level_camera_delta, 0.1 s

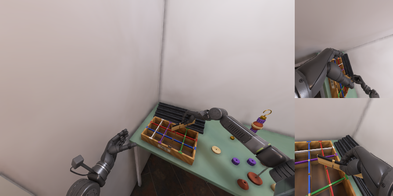R 264 504 519, -40 92 3, -30 -16 94, 0, tips 16 39 124, 23 53 125, 8 53 124, -10 42 56, -22 42 51. L -86 390 303, 83 -13 54, 49 -27 -83, 96, tips 15 12 123, 21 -106 124, 4 -106 125, -13 -107 122, -28 -104 102. Base. Camera 1488, 0 50 86, 100 0 0

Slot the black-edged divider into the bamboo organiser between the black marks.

R475502482496471500500t503529486i498488494m497488493r500500500l501499500 L500500500 B500500500
